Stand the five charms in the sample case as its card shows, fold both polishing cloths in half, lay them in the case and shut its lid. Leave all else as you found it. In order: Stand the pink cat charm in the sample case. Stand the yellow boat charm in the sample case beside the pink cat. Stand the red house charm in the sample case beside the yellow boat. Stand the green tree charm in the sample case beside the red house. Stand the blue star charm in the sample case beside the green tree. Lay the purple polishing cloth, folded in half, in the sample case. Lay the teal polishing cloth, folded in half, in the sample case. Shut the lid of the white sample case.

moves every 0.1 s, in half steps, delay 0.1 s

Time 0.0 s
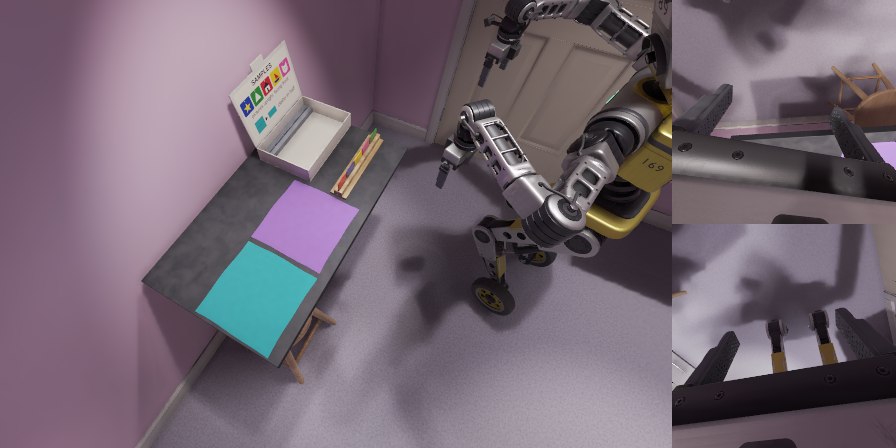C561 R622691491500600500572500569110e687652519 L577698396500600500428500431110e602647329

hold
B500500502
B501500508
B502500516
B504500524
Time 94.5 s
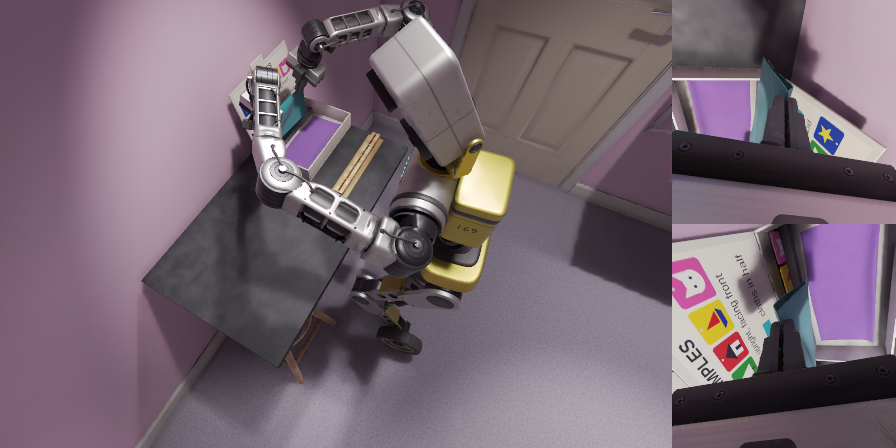C561 R464685479464591521578541453002e553644492 L437685434464591521422459547002e471640354

R512540572506492506500 L522540562506494506500
R507560538503496500500 L511562534501496501500
R503572511499500496500 L506572509499498499500
R509570494497500494500 L510568496497500494500
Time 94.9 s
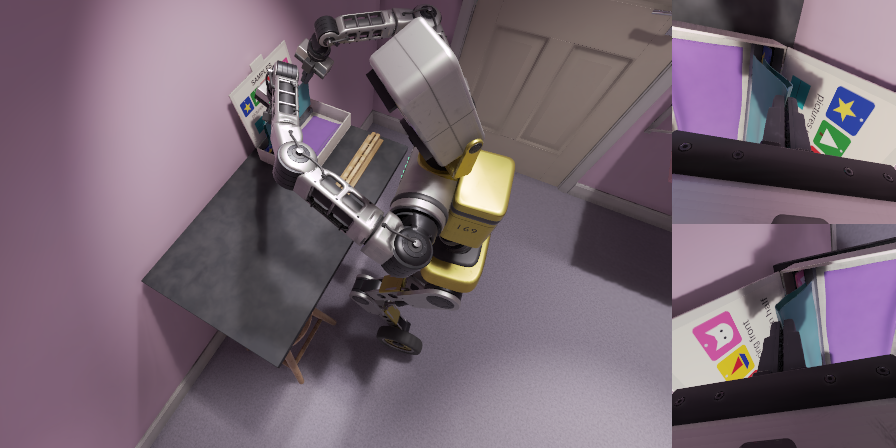C561 R466695491461590521578544457002e558650495 L441695445461589521421455543002e474647362

R520558489496500493500 L518560487496500490500
R533548482496500490500 L533550482494500489500
R541544476494500489500 L540544478494500489500e489508486
R545542475494500489500 L543540475494500489500e489504486
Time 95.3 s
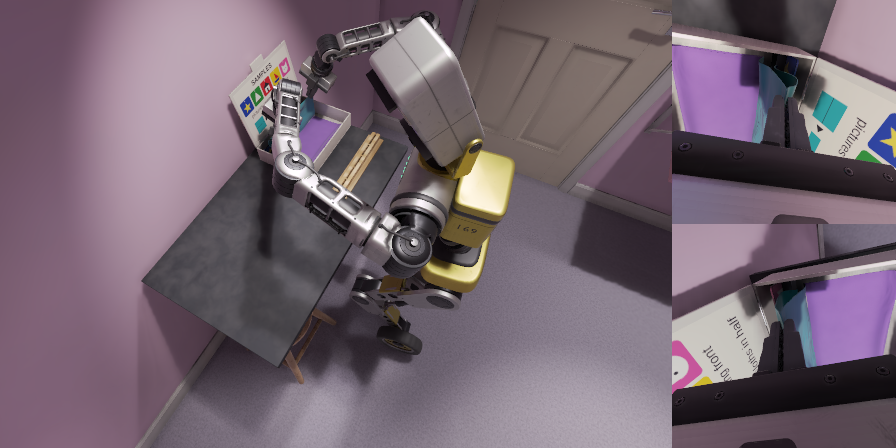C561 R471707488467592519581538456002e560653496 L446707443467593518419462544002e471651360

R545540475493500490500 L545540475493500490500
R544540476492500489500 L545540475493500490500
R543540478493500487500 L544540476493500487500
R540538478493500487500 L540538478492500486500
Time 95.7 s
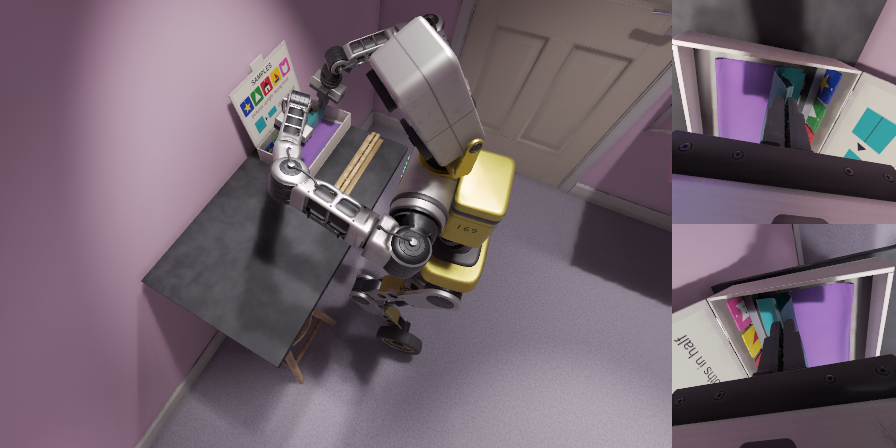C561 R480715484473595514583530454002e564655497 L455715438473595515417469546002e469653358

R537538478492500486500 L535536479492500486500
R534536480492500483500e497502500 L534536480493500484500
R531532483493498484500e497502500 L531534483493500484500
R523526489493500487500e497502500 L524526487493500487500
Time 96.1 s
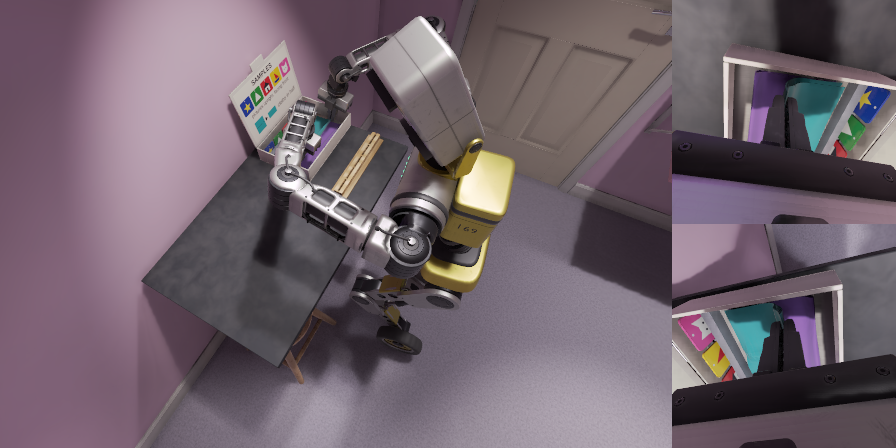C561 R488723479484598509586519453002e565657497 L463723433483598509414481547002e468657357

R514520494493500490512 L513518493493500490512
R506510497 L506510497
hold
hold
